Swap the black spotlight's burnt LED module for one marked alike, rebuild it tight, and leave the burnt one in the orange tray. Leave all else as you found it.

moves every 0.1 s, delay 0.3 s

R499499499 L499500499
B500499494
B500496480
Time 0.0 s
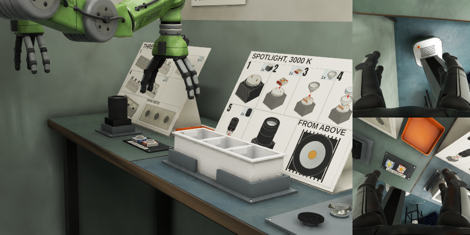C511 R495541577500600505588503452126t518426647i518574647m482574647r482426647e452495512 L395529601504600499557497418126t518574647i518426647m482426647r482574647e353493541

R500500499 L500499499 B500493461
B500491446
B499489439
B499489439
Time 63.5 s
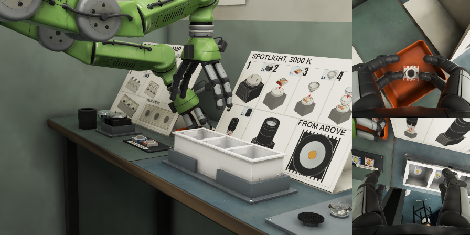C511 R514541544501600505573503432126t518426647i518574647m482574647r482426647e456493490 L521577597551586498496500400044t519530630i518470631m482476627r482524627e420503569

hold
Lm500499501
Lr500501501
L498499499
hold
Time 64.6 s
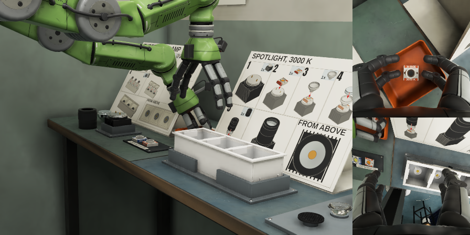C511 R514541544501600505573503432126t518426647i518574647m482574647r482426647e456493490 L521576597551586498496500400044t519530630i518470631m482470631r482530631e419503569

L474483482499487503500
L460491481499483504500
L452498482499481504500
L452499483499481504500
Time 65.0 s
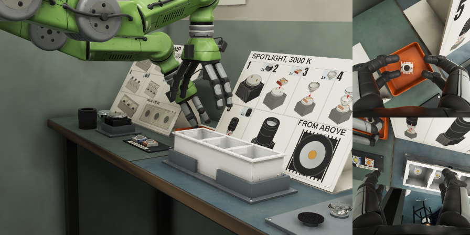C511 R514541544501600505573503432126t518426647i518574647m482574647r482426647e456493490 L516567592550587502505500400044t519530630i518470631m482470631r482530631e412503564

Re501499501 L454501484499482505500e464506485
L458502485499483505500
L466503488499486504500
L475502492500489503500
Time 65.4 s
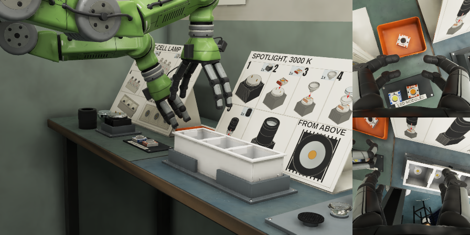C511 R514541543501600505573503432126t518426647i518574647m482574647r482426647e456493491 L497566585543589513531499405044t519530630i518470631m482470631r482530631e396506556

L486501496500494502500
L494500498
hold
hold
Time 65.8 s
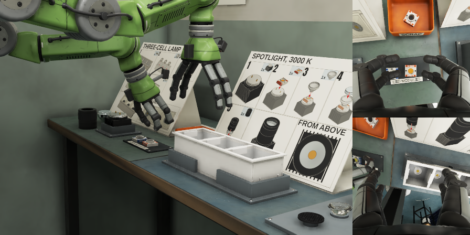C511 R514541544501600505573503432126t518426647i518574647m482574647r482426647e456493491 L486567582537591519545500411044t519530630i518470631m482470631r482530631e388506554

L499510500t500498500i500502500m500502500r500498500
L499519500500501500500t500497499i500504499m500504499r500496498
L499522499t500498500i500502500m500502500r500498500
L499517499t500498500i500503499m500503499r500496499
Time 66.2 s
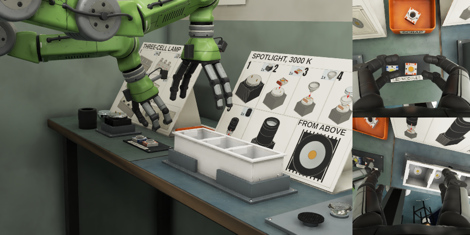C511 R514541544501600505573503432126t518426647i518574647m482574647r482426647e456493491 L486567582537591519546500411044t519530630i518470631m482470631r482530631e388506554

L498513499t500500501i500499501m500499501r500501501
L499509500r500501500
hold
hold
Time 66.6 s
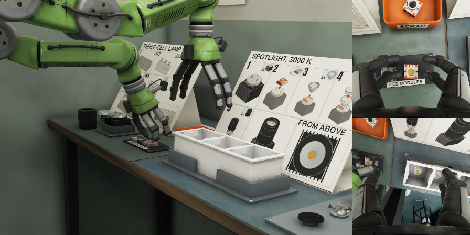C511 R514541544501600505573503432126t518426647i518574647m482574647r482426647e456493491 L486576582536591519545500411038t519527630i518473630m482473630r482527630e388508554

Lm500499500
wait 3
Lt500495500i500505500m500505500r500495500
hold
Li500505500
Lt500498500i500505500m500505500r500495500
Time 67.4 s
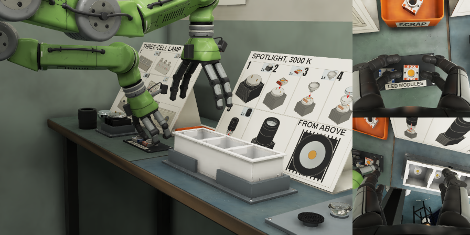C511 R514541544501600505573503432126t518426647i518574647m482574647r482426647e456493491 L486577582537591519545500411039t519527631i518472631m482473630r482528630e388509554

Lt500498500r500496500
hold
Lt500502500m500501500r500499500
Lt500500498i500504498m500504498r500496498
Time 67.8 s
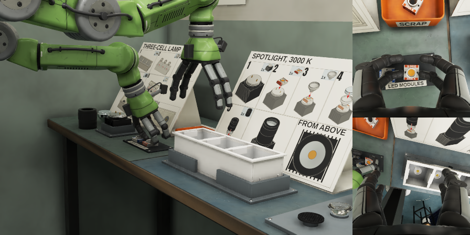C511 R514541544501600505573503432126t518426647i518574647m482574647r482426647e456493491 L486577582537591519545501411029t519523631i518478631m482477631r482522630e388509554

Lt500498498i500507497m500508497r500493497
Lt500494497i500510495m500511495r500489495
L499498500
L499493500t500497499
L499485501t500502503i500492504m500502500r500498500
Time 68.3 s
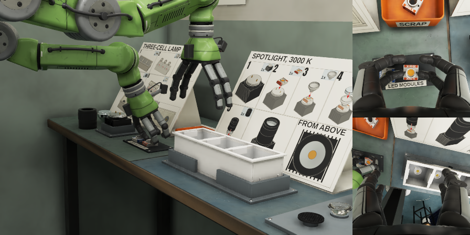C511 R514541544501600505573503432126t518426647i518574647m482574647r482426647e456493491 L486577582536591519545501411019t519520629i518485628m482478631r482521630e388509554

L498478504m500503500
L492475511500498500500
L485474521500497501500
L480475531500497501500m500504499r500497499
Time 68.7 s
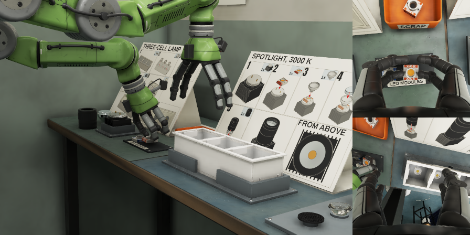C511 R514541544501600505573503432126t518426647i518574647m482574647r482426647e456493491 L486572583537591519545500411019t519519630i518484629m482478631r482521631e388507554

L476479537499497501500
L474484540499497501500r500496499
L473487541500497501500
L472491542500497502500m500505498
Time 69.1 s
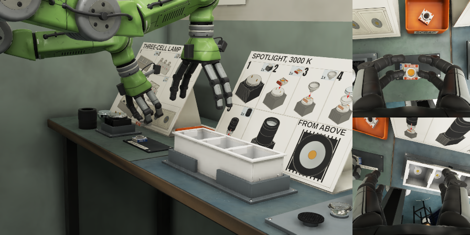C511 R514541544501600505573503432126t518426647i518574647m482574647r482426647e456493491 L478563594535592519548500412023t519520631i518480631m482479631r482522631e384505554

L473492542500497502500r500495498
L474496540500497502500
L475499537500497501500
L480503529500497501500r500494497
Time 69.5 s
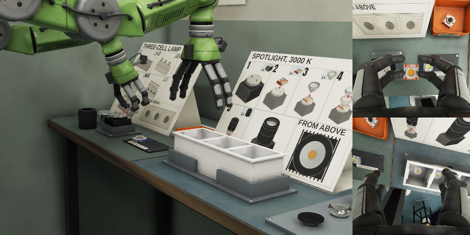C511 R514541544501600505573503432126t518426647i518574647m482574647r482426647e456493491 L468559609533592520551500414024t519520631i518480631m482479631r482522632e382503555

L486507519m500506497
L493507510
Lr500493497
L499500500m500507497
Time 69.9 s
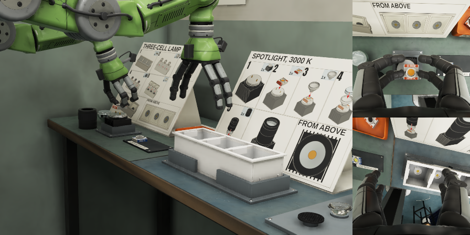C511 R514541544501600505573503432126t518426647i518574647m482574647r482426647e456493491 L459560623531593520554500416024t519520631i518480631m482479631r482522631e383503558

hold
Lm500507496r500492496
hold
L499500499m500508496
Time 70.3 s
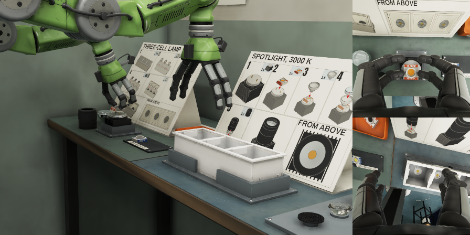C511 R514541544501600505573503432126t518426647i518574647m482574647r482426647e456493490 L458561624531593520555500416024t519520631i518480631m482479631r482522631e383504558

Lr500491496
L499502499
L499503499m500509496
L499504499
L499503499r500490495
L499504499m500510496
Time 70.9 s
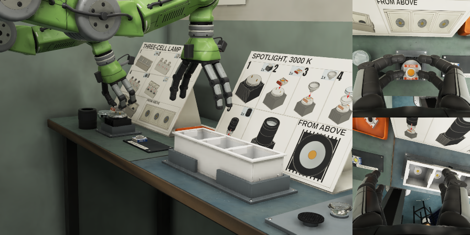C511 R514541544501600505573503432126t518426647i518574647m482574647r482426647e456493491 L458561624531593520555500416024t519520631i518480631m482478631r482522631e383504558

L499504499
L499503500m500510495
Lm500511495r500489495
hold
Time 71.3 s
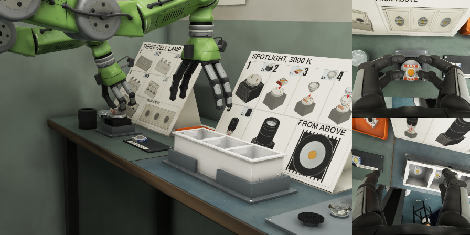C511 R514541544501600505573503432126t518426647i518574647m482574647r482426647e456493491 L458563624531593520555500416024t519520631i518480631m482478631r482521631e383504558

hold
Lm500512495
Lr500488494
hold
Lt500505499i500494500m500507495r500494495
Lt500511500i500489500m500500496r500500496
L500500499t500511500i500488500m500497496r500503496
Li500492500m500495497r500505497
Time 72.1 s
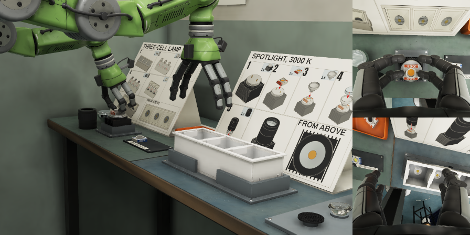C511 R514541544501600505573503432126t518426647i518574647m482574647r482426647e456493491 L458564624531593521555500416025t519521631i518480631m482478631r482522631e383504558

Lm500493500r500506500
Lm500492503r500507503
Lr500506504
Lm500496503
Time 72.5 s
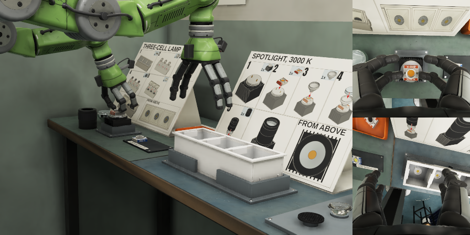C511 R514541544501600505573503432126t518426647i518574647m482574647r482426647e456493491 L458564624531593520555500416047t519532631i518468631m482474627r482526627e383504558

hold
hold
L499494499t500503504i500496505m500496505r500504505
L498488500
L496483505499501502500
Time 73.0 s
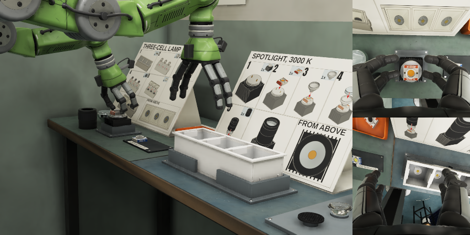C511 R514541544501600505573503432126t518426647i518574647m482574647r482426647e456493491 L458564624531593520555500416048t519532631i518468631m482468631r482531631e383504558

L492483513497501505500r500501501
L486489526495502508500
L479500537494502511500
L476508542493503512500t500501501
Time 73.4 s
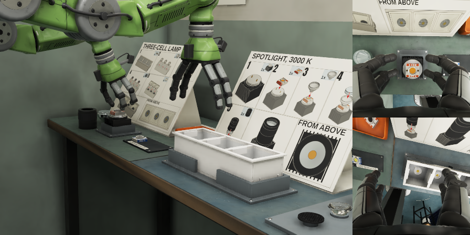C511 R514541543501600505573503432126t518426647i518574647m482574647r482426647e456493491 L457558627528594519554501416055t519535635i518464636m482464635r482535636e385502560

L475512544493503512500
L475514542493503512500
L477514538494502511500
L481511530496502509500
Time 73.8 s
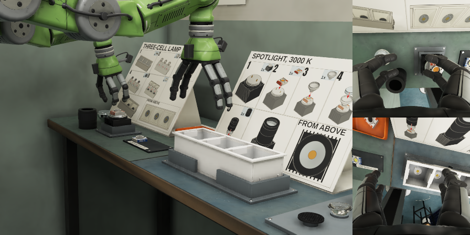C511 R514541544501600505573503432126t518426647i518574647m482574647r482426647e456493490 L447561643514599508550500414055t519535636i518464636m482464636r482535636e393498575

L486508522498502507500
L492504511499501504500
hold
hold
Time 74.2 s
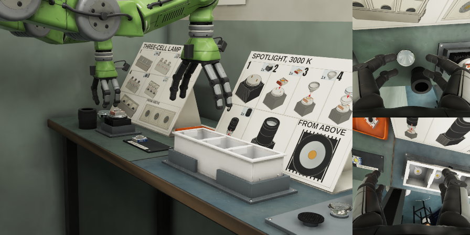C511 R514541544501600505573503432126t518426647i518574647m482574647r482426647e456493490 L439566656501600500547500412055t519536636i518464636m482464636r482535636e399495589

hold
hold
hold
L501500499
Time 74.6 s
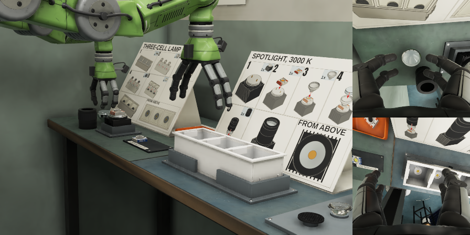C511 R514541544501600505573503432126t518426647i518574647m482574647r482426647e456493490 L438566657500600500547500412055t519536636i518464636m482464636r482535636e399494591

L501500499
hold
hold
L499508499t500499498i500502498m500501498r500499498
L499517499t500497499i500504499m500504499r500496499
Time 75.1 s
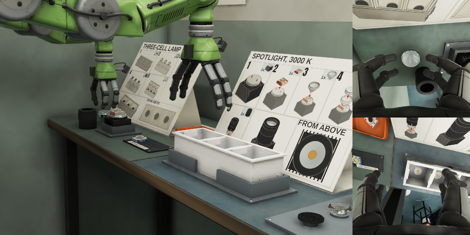C511 R514541544501600505573503432126t518426647i518574647m482574647r482426647e456493490 L439567657500600500547500412055t519536636i518464636m482464636r482535636e400494591

L499522499t500499498i500501498m500501498r500499498
L499520499
L499516499t500501500r500501500
L499511498m500499500r500501500
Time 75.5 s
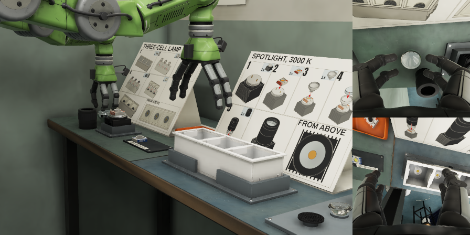C511 R514541544501600505573503432126t518426647i518574647m482574647r482426647e456493490 L439571657500600500547500412051t519534635i518466634m482466634r482534634e400496591

L500504499t499500500
Lt500500499
L500499499
hold
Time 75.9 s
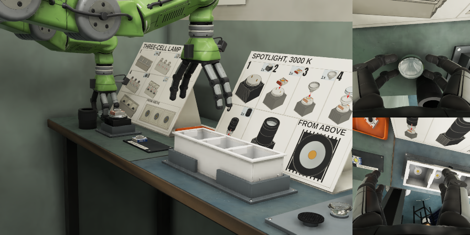C511 R514541544501600505573503432126t518426647i518574647m482574647r482426647e456493490 L439578657500600500547500412053t519535635i518466634m482466633r482534634e400498592

Lt500497498i500503497m500503497r500497497
Lt500491497i500509497m500509497r500492497
Lt500488497i500512497m500512497r500488497
Li500510499m500510499r500490499
Li500505500m500505500r500495500
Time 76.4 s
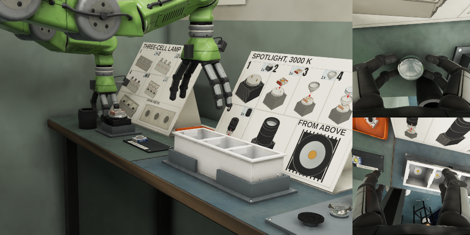C511 R514541544501600505573503432126t518426647i518574647m482574647r482426647e456493490 L439578657500600500547500412050t519533633i518467632m482467632r482533632e400498592

Lt500496499i500502499m500502499r500499499
Lt500493498i500506497m500506497r500495497
Lt500491497i500510495m500510495r500490495
L499498499t500491496i500511495m500511495r500489495
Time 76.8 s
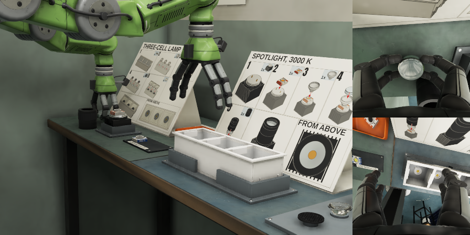C511 R514541544501600505573503432126t518426647i518574647m482574647r482426647e456493490 L439578657500600500547500412033t519524631i518475631m482475631r482525631e400498592

L499494499r500491496
L500488499i500511496r500491497
L501481497r500492497
Re501499501 L502475493e499497494
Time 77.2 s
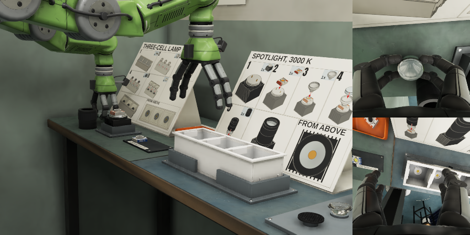C511 R514541544501600505573503432126t518426647i518574647m482574647r482426647e456493490 L439577657500600500547500412031t519522630i518475630m482475630r482523630e400498591

L506470484500499500500
L510468474
L514471465500498500500
L517476458
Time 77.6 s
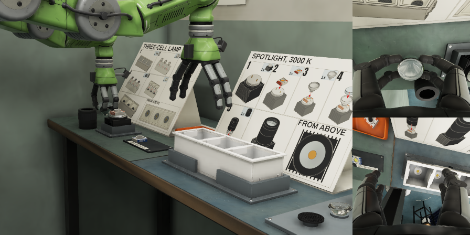C511 R514541544501600505573503432126t518426647i518574647m482574647r482426647e456493490 L439569655500600501547500412031t519522630i518475630m482475630r482523630e399497590

L519482455
L520487454499499500500
L518492456498498501500
L515497461
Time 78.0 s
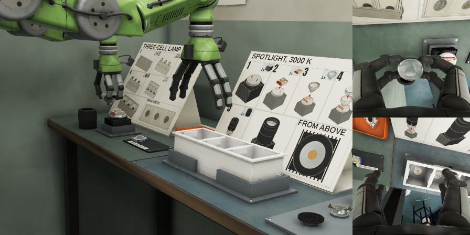C511 R514541544501600505573503432126t518426647i518574647m482574647r482426647e456493490 L447558639500600502549501413031t519522630i518475630m482475630r482523630e397494578

L511504472499499500500
L507508483
L503506492
hold
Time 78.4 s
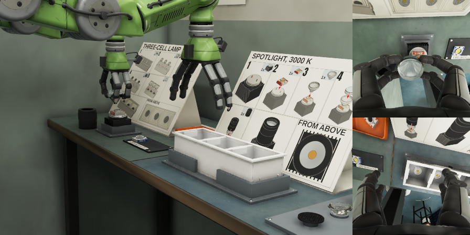C511 R514541544501600505573503432126t518426647i518574647m482574647r482426647e456493490 L453556623500600501551501414031t519522630i518475630m482475630r482523630e397493570

L499500499
hold
hold
hold
hold
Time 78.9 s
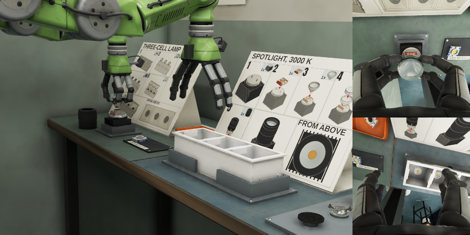C511 R514541544501600505573503432126t518426647i518574647m482574647r482426647e456493490 L454558621500600500551500414031t519522630i518475630m482475630r482523630e397494570

L499499499
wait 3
L499501499
L500502499
L500504499
L500505500
L499505500
L499504499t500492496r500493498
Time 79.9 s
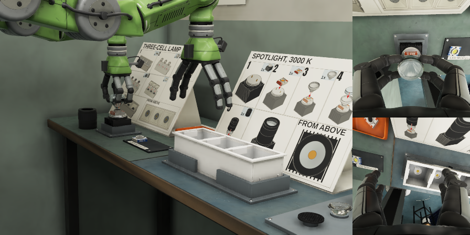C511 R514541544501600505573503432126t518426647i518574647m482574647r482426647e456493490 L454559621500600500551500414031t519522630i518475630m482475630r482523630e396494569

hold
L499500499
hold
hold
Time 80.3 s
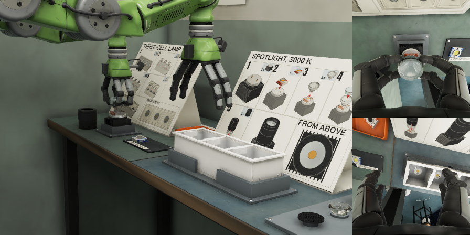C511 R514541544501600505573503432126t518426647i518574647m482574647r482426647e456493490 L454561621500600500551500414031t519522630i518475630m482475630r482523630e397495570

hold
Lm500510497
Lt500498503i500505503m500504504r500498504
Lt500513513i500487515m500486515r500516515
Lt500534518i500464518m500464518r500538518
Lt500544513i500454512m500454512r500546512
Lt499535504i500466503m500467503r500533503
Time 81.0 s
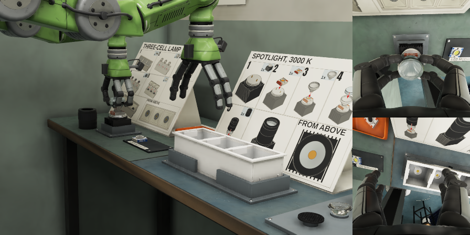C511 R514541544501600505573503432126t518426647i518574647m482574647r482426647e456493490 L454560621500600501551500414034t519524635i518474635m482474635r482526635e397495570

Lt499519499i500484499r500515499
Lt499510498i500492498m500493498r500507498
Lm500495499
hold
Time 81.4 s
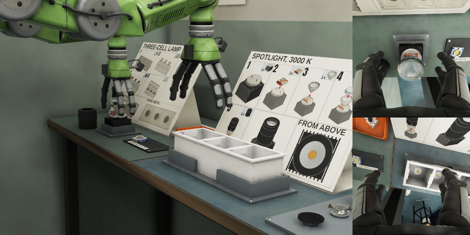C511 R514541544501600505573503432126t518426647i518574647m482574647r482426647e456493490 L454561621500600500551500414122t519568648i518430647m482431648r482569647e397495570

Li500499500r500502500
L500495499t500492500i500506500m500506500r500494500
L499486499t500487500i500512500m500512500r500488500
Re501499501 L499475500t500488500i500512500m500512500r500488500e501494501
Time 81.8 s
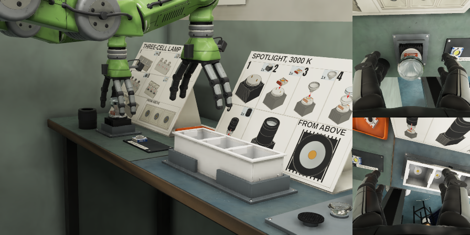C511 R514541544501600505573503432126t518426647i518574647m482574647r482426647e456493490 L454561621500600500551500414126t518574646i518426646m482426646r482573646e397495570

L498465500500499500500t500491500i500511500m500511500r500489500e501493502
Re501504501 L495459502t500494500i500512500m500511500r500488500
L487456507500499500500i500512500m500511500r500488500
L477465513t500496500i500511500m500511500r500489500
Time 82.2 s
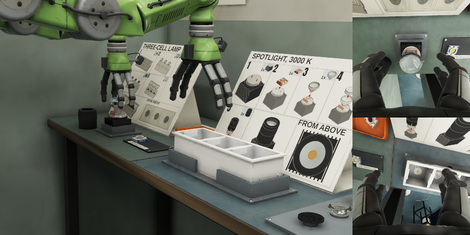C511 R514541544501600505573503432126t518426647i518574647m482574647r482426647e456493490 L454554621500600500551500414107t518561647i518438647m482438647r482562647e396493569

L466484519499498501500t500494500i500512500m500511500r500488500
L461505522499498501500t500492500i500511500m500511500r500490500
L461521522500498501500t500491500i500505500m500504500r500495500
L466530520t500491500i500504500m500505500r500496500
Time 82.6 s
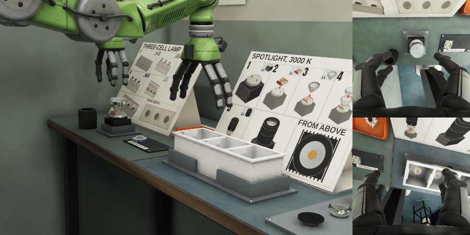C511 R514541544501600505573503432126t518426647i518574647m482574647r482426647e456494491 L446539626500600501553500415086t518554647i518453647m482452647r482547647e393488570

L472534516500498500500t500491500
L478532512t500501500i500506500m500506500r500494500
L484527508501499500500t500499500i500501500m500501500r500499500
L490518505t500499500i500502500m500502500r500498500
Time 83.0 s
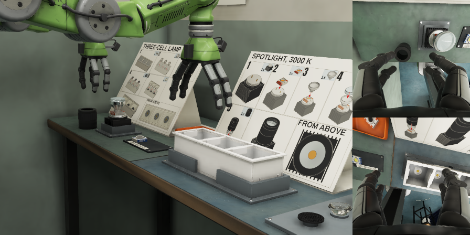C511 R514541544501600505573503432126t518426647i518574647m482574647r482426647e456494491 L432550635500600500555500416068t518543647i518459647m482459647r482541647e389493571

L495508502t500492499i500507499m500507499r500493499
Lt500497500i500499500m500499500r500501500
Lm500498500
hold
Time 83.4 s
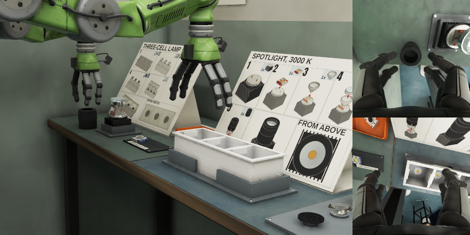C511 R514541544501600505573503432126t518426647i518574647m482574647r482426647e456494491 L427558637500600500556500417064t518542647i518462647m482461647r482538647e388496571

L500504499t500499500i500499500m500499500r500501500
L500512499
L500519499m500501500
L500521499
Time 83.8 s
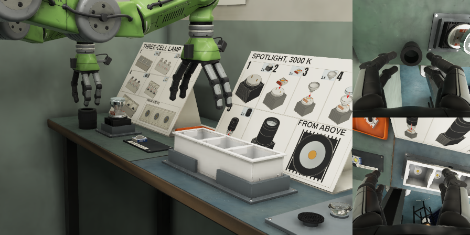C511 R514541544501600505573503432126t518426647i518574647m482574647r482426647e456494491 L427559637500600500556500417062t518540647i518461647m482461647r482539647e388497571

L500519499
L499515499
L500509499
L500504499
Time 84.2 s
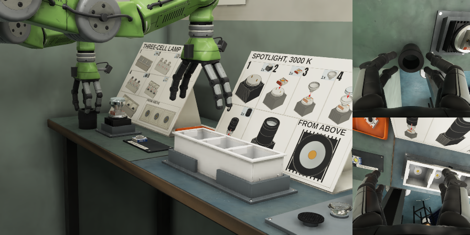C511 R514541544501600505573503432126t518426647i518574647m482574647r482426647e456494491 L427566637500600500556500417061t518538647i518462647m482461647r482538647e388499571

hold
hold
Lt500498500i500502500m500502500r500498500
Lt500495500i500505500m500505500r500495500
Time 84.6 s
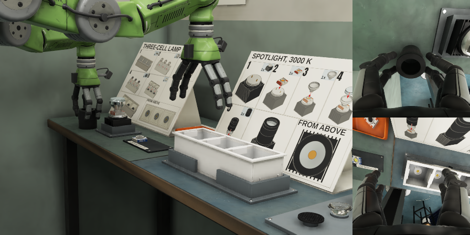C511 R514541544501600505573503432126t518426647i518574647m482574647r482426647e456494491 L427570637500600500556500417061t518538647i518462647m482461647r482538647e388501571

hold
Lt500495500i500505500m500505500r500495500
Lt500495500i500505500m500505500r500495500
Lt500495500i500505500m500505500r500495500
L499499499t500495500i500500499m500505500r500495500
Lt500499500i500501500m500501500r500499500
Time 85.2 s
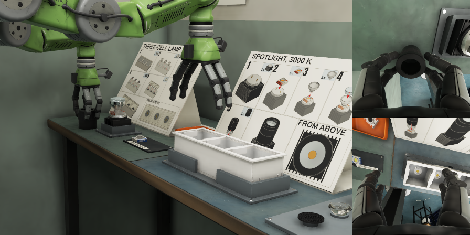C511 R514541544501600505573503432126t518426647i518574647m482574647r482426647e456494491 L427570637500600500556500417050t518533647i518466647m482466647r482533647e388501571

Lt500487496i500520495m500519495r500481495
Lt500473490i500540485m500539484r500463485
L500498499t500462482i500553472m500552471r500450472
L500489499m500550473
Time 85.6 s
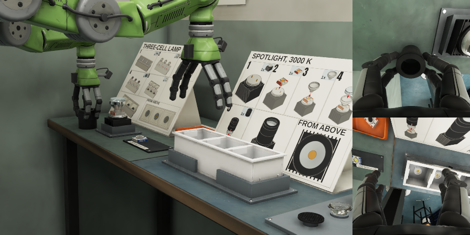C511 R514541544501600505573503432126t518426647i518574647m482574647r482426647e456494491 L427570637500600500556500417048t518531647i518466647m482468647r482530647e388501571

L500477499500499500500t499464483i500550473m500548473r500452473
L503464497500497500500
L508456494500496500500t499465484r500453474e503486501
L516452489500496500500e506490502
